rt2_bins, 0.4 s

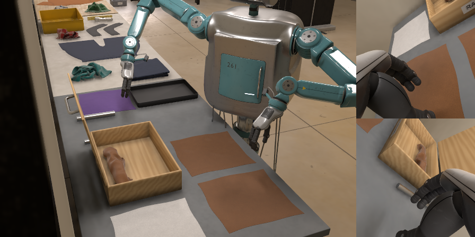R 303 -487 988, 16 -13 -98, 83 56 6, 52, tips 15 14 124, 21 80 125, 4 80 126. L 403 200 992, 0 0 -100, -97 26 0, 47, tips 15 -15 125, 21 -78 125, 4 -78 125. Base. Camera 1546 555 1736, -75 -46 -48, -52 85 0

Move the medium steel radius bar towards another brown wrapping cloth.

0 122 128 128 128 128 124 118 128 128 128 128 128 128 128 128 128 128 128 128 128 128 128 129 128 128 128 128 128 128 128 128 128 126 122 133
